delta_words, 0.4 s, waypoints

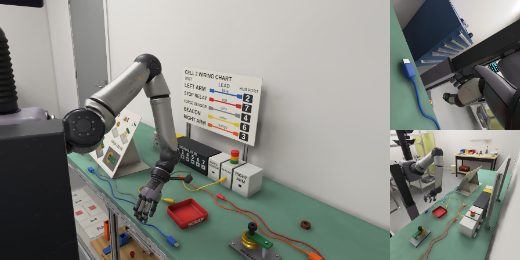R -124 513 673, -17 97 -16, -38 -21 -90, 27, tips 13 20 104, 18 59 105, 3 59 105, -10 60 103. Base. Camera 585, 1 32 95, 100 -4 0

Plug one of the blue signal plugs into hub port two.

R right 57 up 11 near 18 cw 23 tipright 20 close 1t500500500i500500500m501500500 B500500500
